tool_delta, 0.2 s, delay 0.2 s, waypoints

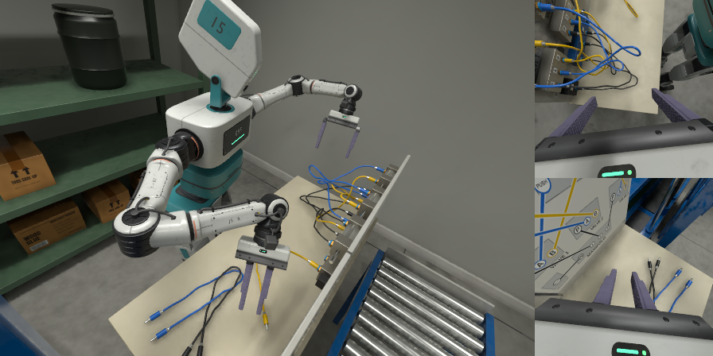R 46 631 306, -11 83 -55, -98 -1 18, 34. L 367 512 963, -17 91 -38, -92 0 40, 128. Base. Camera 764, 8 59 80, 99 -14 0

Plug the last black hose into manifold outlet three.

R501501502500500501500 L501499500500500499500 B500500403
